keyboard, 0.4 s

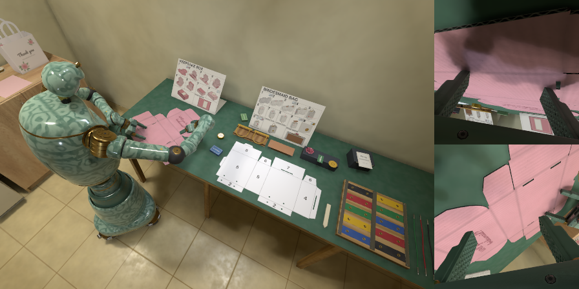R -158 998 898, -62 72 30, -73 -41 -54, 80. L -468 1091 964, 72 68 9, -13 0 99, 91. Base. Camera 1109, 3 78 62, 100 -3 0

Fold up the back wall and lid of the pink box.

R> d12 f22 w49 k10 e1 l16 z10 L> f2
